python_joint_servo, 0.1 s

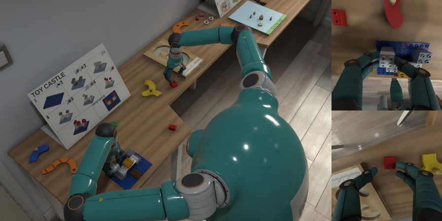R joints 71 80 -66 85 91 -74 -46, 503 -433 50, -1 0 -100, 38 92 0, 40, tips 0 -29 145, 12 28 147, -12 28 147. L joints 83 57 -70 110 -101 83 -26, 450 152 64, 1 -1 -100, -11 -99 1, 26, tips 0 22 145, 12 -21 146, -12 -21 146. Torso joints 442. Base. Camera -56 599 1195, 32 -55 -77, -86 -52 1
right.servo_j([1.242, 1.396, -1.149, 1.488, 1.584, -1.293, -0.795])
right.gripper.move(0.040)
right.move_thumb(0.000, -0.029, 0.145)
right.move_index(0.012, 0.028, 0.147)
right.move_middle(-0.012, 0.028, 0.147)
left.servo_j([1.448, 1.001, -1.226, 1.912, -1.760, 1.454, -0.454])
left.gripper.move(0.026)
left.move_thumb(0.000, 0.022, 0.145)
left.move_index(0.012, -0.021, 0.146)
left.move_middle(-0.012, -0.021, 0.146)
torso.move(0.442)
base.move(0.000, 0.000, 0.000)

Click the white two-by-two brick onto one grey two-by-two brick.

right.servo_j([1.243, 1.394, -1.149, 1.485, 1.584, -1.294, -0.797])
right.gripper.move(0.041)
right.move_thumb(0.000, -0.030, 0.145)
left.servo_j([1.438, 0.994, -1.233, 1.903, -1.772, 1.444, -0.458])
left.gripper.move(0.011)
left.move_thumb(0.000, 0.000, 0.135)
left.move_index(0.012, -0.002, 0.140)
left.move_middle(-0.012, -0.003, 0.140)
